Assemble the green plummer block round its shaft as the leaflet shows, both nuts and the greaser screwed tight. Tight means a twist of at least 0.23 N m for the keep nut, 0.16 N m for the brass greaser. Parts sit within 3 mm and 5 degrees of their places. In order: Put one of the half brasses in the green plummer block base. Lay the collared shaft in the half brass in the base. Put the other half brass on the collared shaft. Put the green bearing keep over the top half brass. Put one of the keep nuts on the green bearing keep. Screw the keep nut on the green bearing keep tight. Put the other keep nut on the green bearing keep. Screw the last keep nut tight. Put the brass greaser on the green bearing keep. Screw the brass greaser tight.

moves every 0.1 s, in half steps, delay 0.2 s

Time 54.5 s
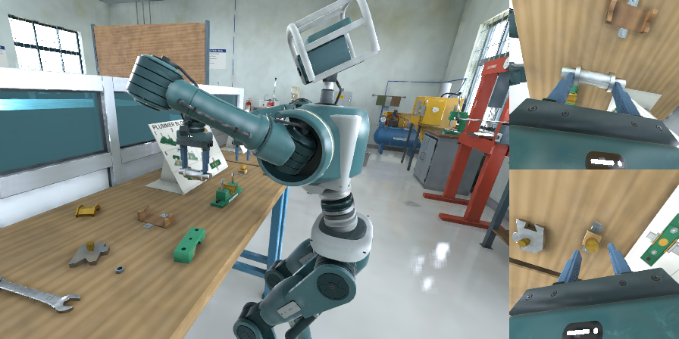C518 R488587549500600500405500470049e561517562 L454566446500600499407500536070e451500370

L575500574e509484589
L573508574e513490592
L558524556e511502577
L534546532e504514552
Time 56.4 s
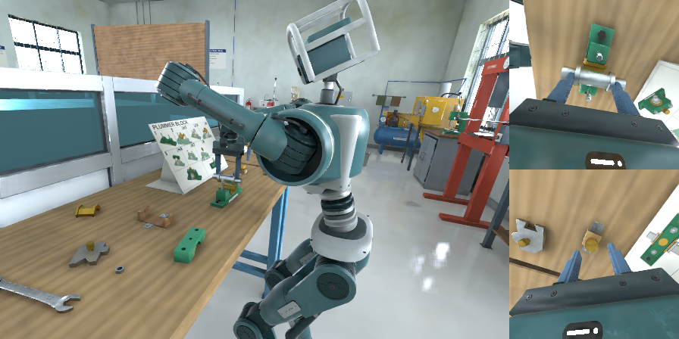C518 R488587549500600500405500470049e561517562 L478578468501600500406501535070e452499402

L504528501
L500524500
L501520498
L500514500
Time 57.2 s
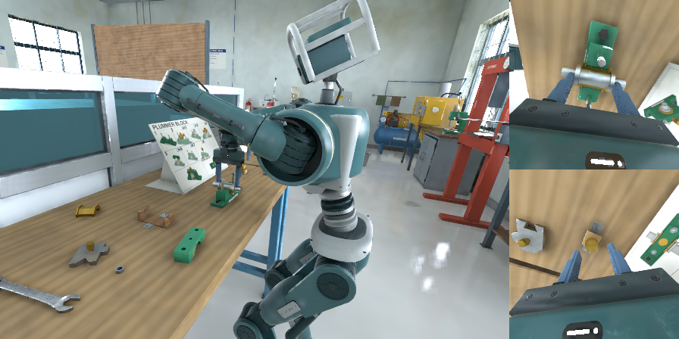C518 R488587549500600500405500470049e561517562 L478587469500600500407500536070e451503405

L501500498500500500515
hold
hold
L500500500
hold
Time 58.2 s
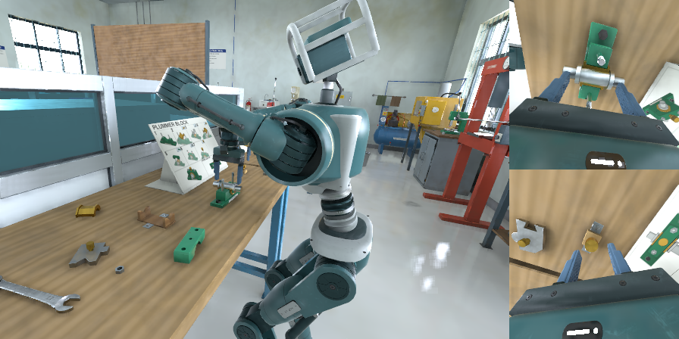C518 R488587549500600500405500470049e561517562 L478583468500600500407500536085e451502404

L429460467509490497500
L410486459512486495497e486514412
L403500456512484495500e488520412
L403500456511486497500e493524418
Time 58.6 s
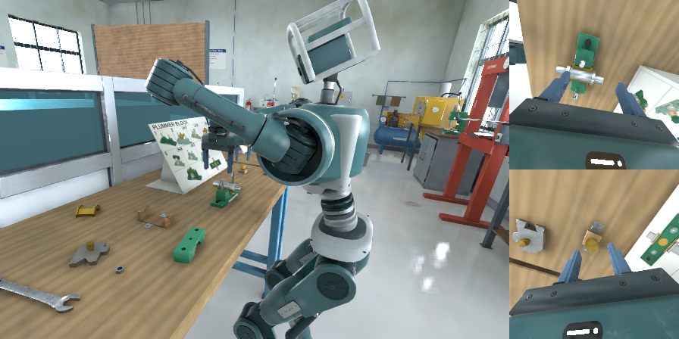C518 R488587549500600500405500470049e561517562 L469573464501600504405500531085e450499391

L403500456513486498500e497526424
L403502456513484498500e501528431
L401500456513484498500e502528440
L403500456513486498497e504526449
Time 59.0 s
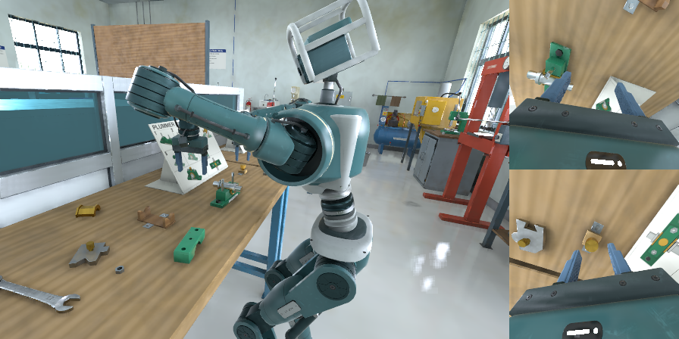C518 R488587549500600500405500470049e561517562 L445572454503599516402500519082e448504373

L403500456513486500500e505522458
L403502456513484500497
L401500456513484500500
L401498456513484500500
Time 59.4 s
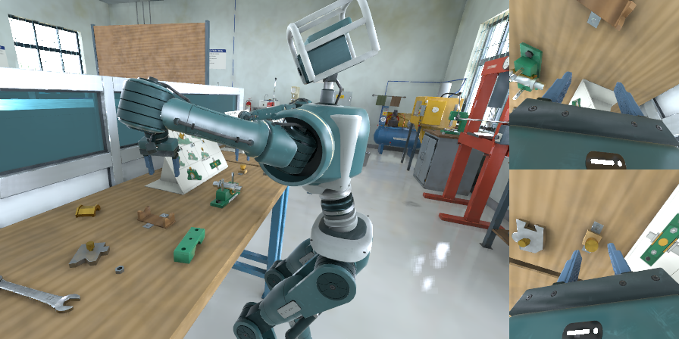C518 R488587549500600500405500470049e561517562 L423572444502597526400500508077e449510361

L403498456514486502500
L402498458514486502500e496516499
L400498458514484502500e494516506
L400498458514484502497e491518514
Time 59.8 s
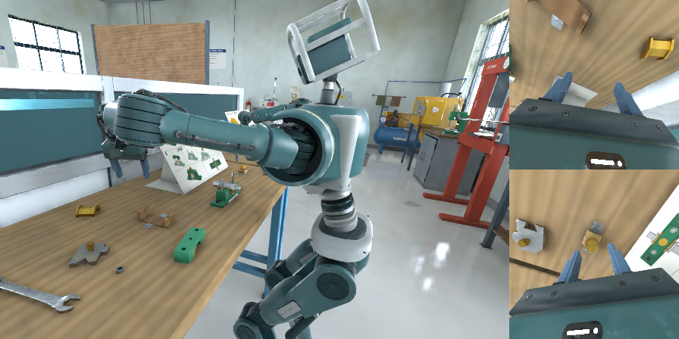C518 R488587549500600500405500470049e561517562 L401572434499593536400500497077e449516357

L401504456514484502500
L404510459511486504500
L422538467510488503500
L447568477508492502500
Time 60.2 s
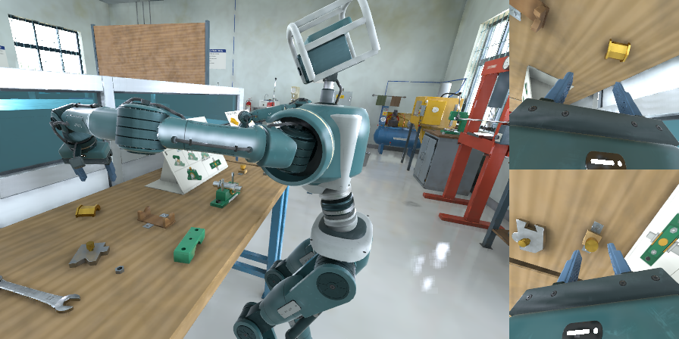C518 R488587549500600500405500470049e561517562 L379572425493589545401500485074e447520360

L470578488
L490572497
L499552502499498502500
L502532501
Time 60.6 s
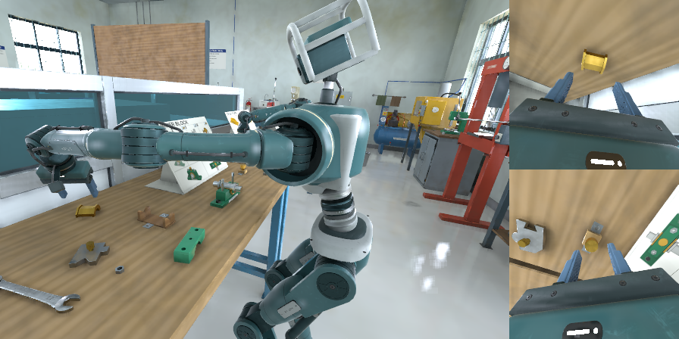C518 R488587549500600500405500470049e561517562 L369586420491587549402500480074e445530368

L500516500
hold
hold
hold
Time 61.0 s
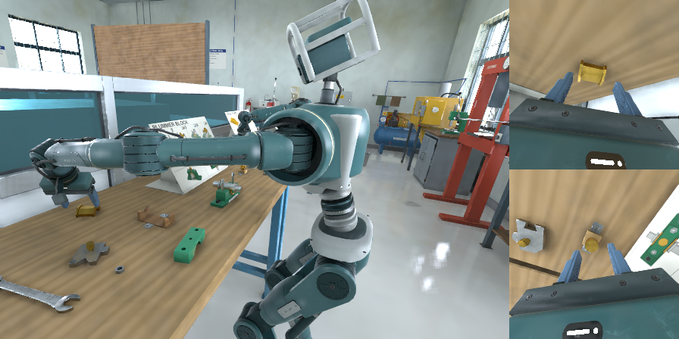C518 R488587549500600500405500470049e561517562 L369592420490587549402500479074e445534368

hold
L503512509e499500504
L505522516e500502506
L506524514
L503520505
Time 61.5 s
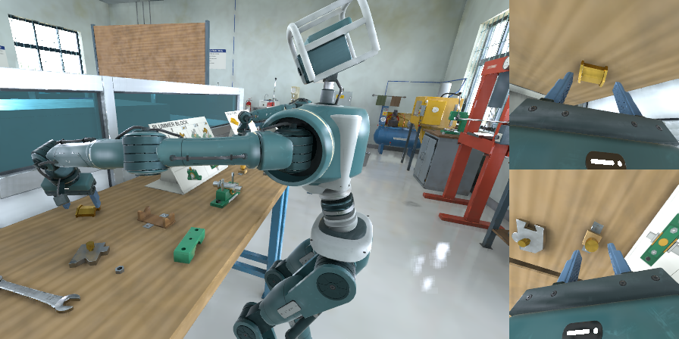C518 R488587549500600500405500470049e561517562 L369594422490587548402500479074e445534368

L500512500
L500504500
hold
hold
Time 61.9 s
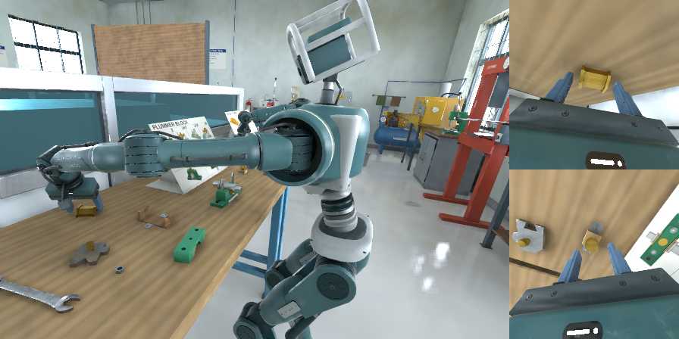C518 R488587549500600500405500470049e561517562 L370597423490587549402500479074e444535369

hold
L500500500500500500460
L500500500500500500460
L500500500500500500460
L500500500500500500460
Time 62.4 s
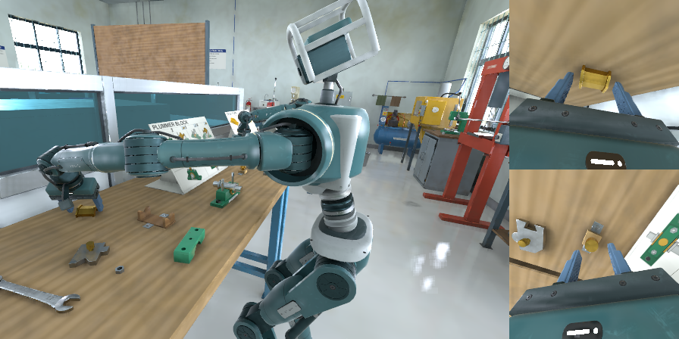C518 R488587549500600500405500470049e561517562 L370597423490587549402500479069e444535369

L500500500500500500460
L500500500500500500490
L500488500500500500490
L500468500500500500490
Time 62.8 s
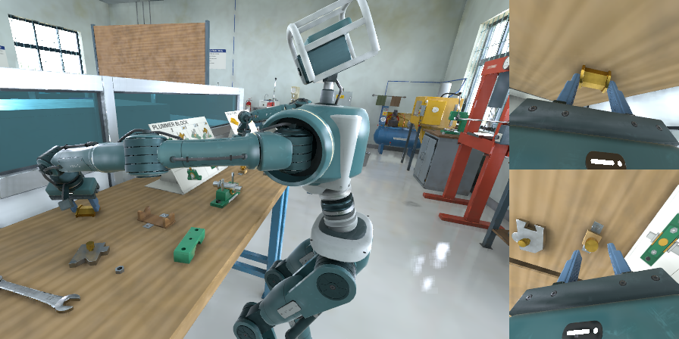C518 R488587549500600500405500470049e561517562 L370597423490587549402500479051e444535369

L500438500
L499410502
L511398506e504446482
L531402514500504500500e507444473
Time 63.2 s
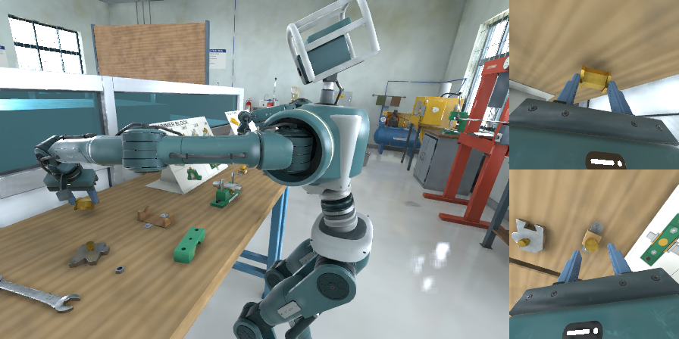C518 R488587549500600500405500470049e561517562 L370588423490587548402500479051e445532368

L555426524501510498500e517458459
L578456531503512499500e518470449
L593480538502514501500
L599492540501516498500
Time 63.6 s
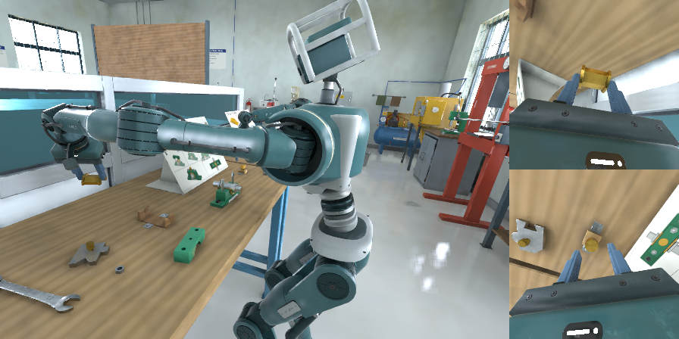C518 R488587549500600500405500470049e561517562 L379570427492587549401500484051e447521362

L598498542501516498500
L600500542501516498500
L600498540500516500500e510490482
L600498542502516501500e508488488
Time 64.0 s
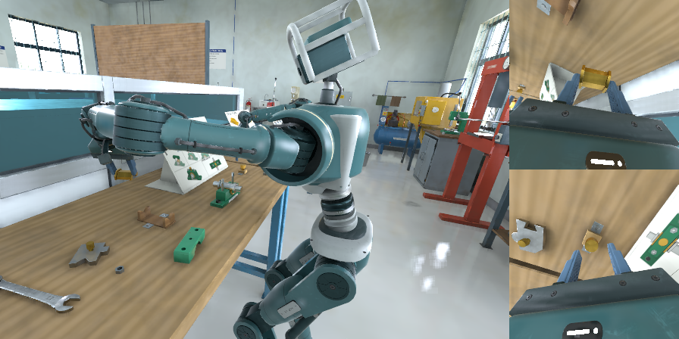C518 R488587549500600500405500470049e561517562 L400569435497587549400500495051e451518352

L599500540501516498500e503492497
L600498540501516498500e502492501
L598496542501516498500e500486506
L598498542500516500500
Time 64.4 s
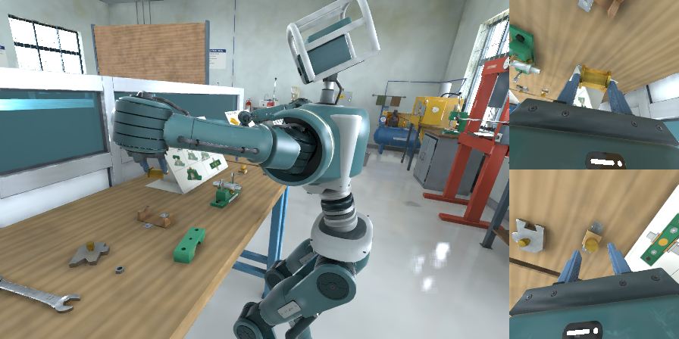C518 R488587549500600500405500470049e561517562 L422569444503587549400500507051e452517349

L600500540500516500500
L599498540503516499500
L599498540503516499500
L598498542500516500500e489478543
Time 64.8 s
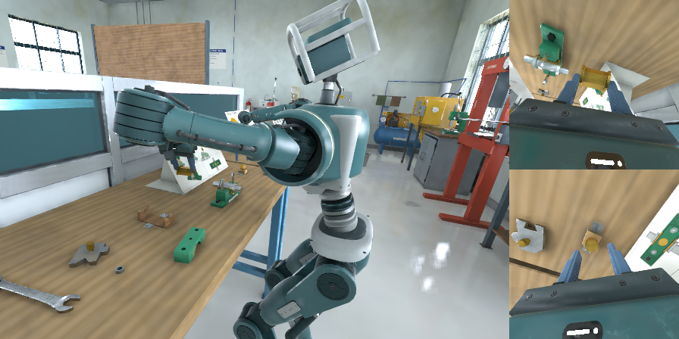C518 R488587549500600500405500470049e561517562 L444569453509587548402500519051e452514352

L598498542500514500500e489474549
L597500539500514500500e489478553
L582512532501512498500e491486549
L560530523501510498500e490498543
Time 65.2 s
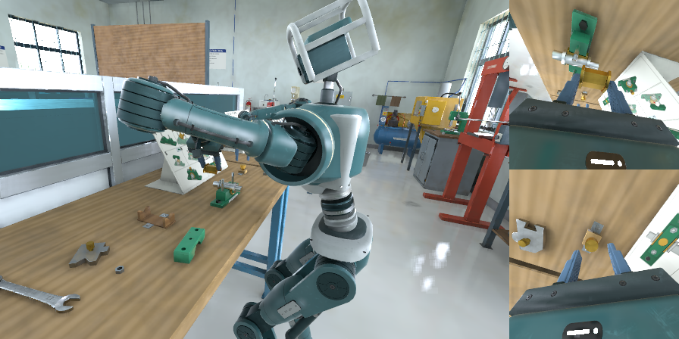C518 R488587549500600500405500470049e561517562 L466569462514587547404500530051e449510361

L534538513e492508531
L513532504e495510517
L503518499e497508503
L500508500e498504499
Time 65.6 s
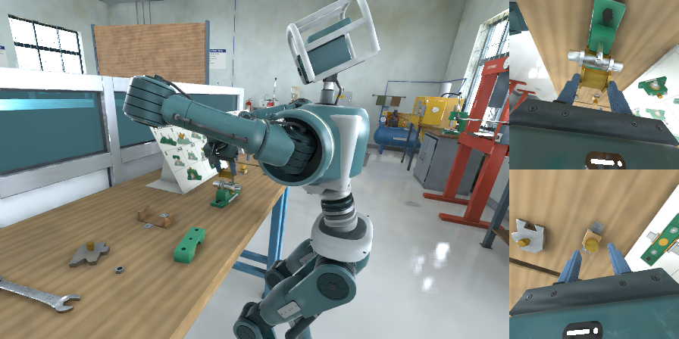C518 R488587549500600500405500470049e561517562 L477575466518587546406500535051e447509371

L498504499e500502500
L498500499500502500500
hold
hold
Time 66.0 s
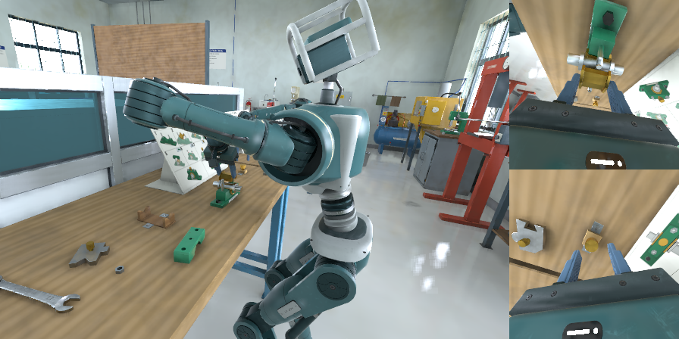C518 R488587549500600500405500470049e561517562 L477577466518587546406500535051e447510372

L500500500
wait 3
L503510499
L503522499
L501528498
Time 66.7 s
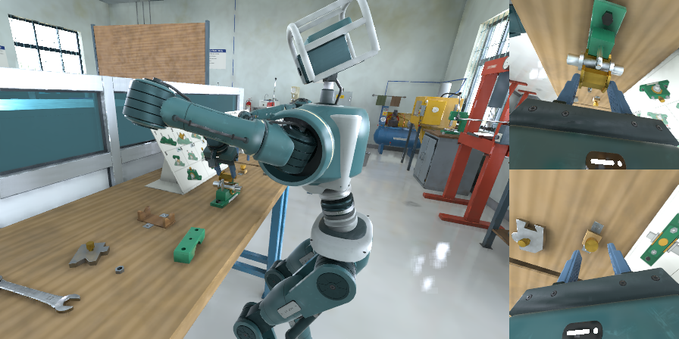C518 R488587549500600500405500470049e561517562 L477577466518587546407500536051e447510371

L500526500
L500522500
L500518500
L500510500
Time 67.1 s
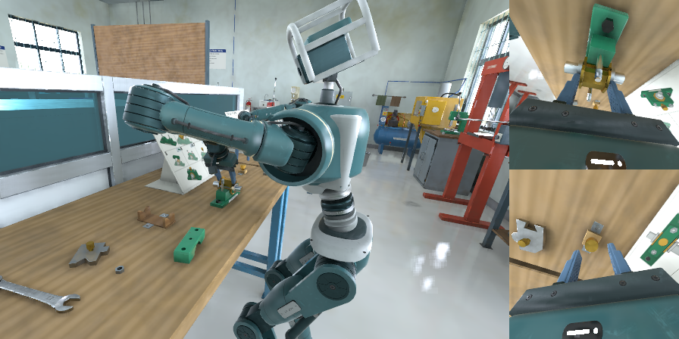C518 R488587549500600500405500470049e561517562 L478584466518587546407501536051e446513373

hold
L500502500500498500500
hold
hold
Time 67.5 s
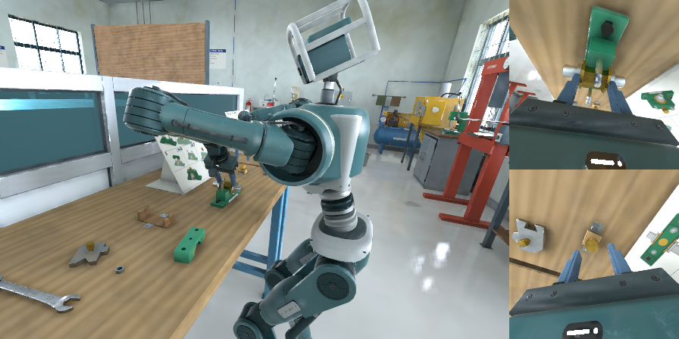C518 R488587549500600500405500470049e561517562 L477585466518587547407500536051e446514373

L500504500500500500515
hold
hold
hold
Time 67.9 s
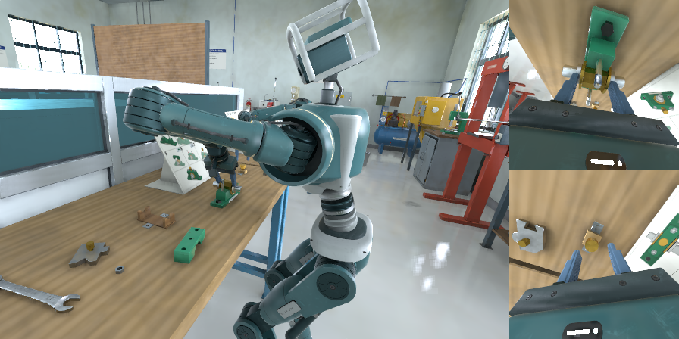C518 R488587549500600500405500470049e561517562 L477585466517587547406500535061e446514373

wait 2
L500476500
L499450496498500499500e509472486
L488436473496498501500e516464463
L477436447491496501500
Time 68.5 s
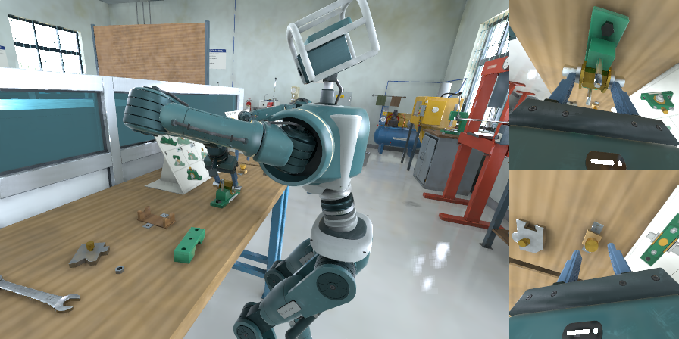C518 R488587549500600500405500470049e561517562 L477585466517587546406500535066e446513373

L465460420488494505500
L458488401484494505500
L457500392482494505500e536510413
L457504390480492504497
